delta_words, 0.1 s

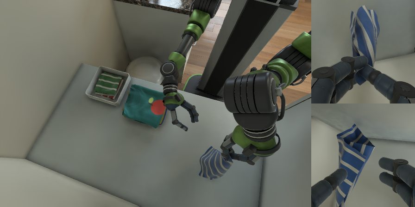R 108 672 179, 56 36 -75, 68 31 66, 44, tips 0 -31 146, 12 30 147, -12 30 147. L 193 499 38, -11 97 -23, 79 -6 -62, 0, tips 0 2 144, 12 -2 146, -12 -3 147. Base. Camera 831, -5 93 37, 100 5 0

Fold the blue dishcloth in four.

R open 1t500500500i500500500m500500500 L right 0 open 1t500473481i500523486m500524486 B500500500
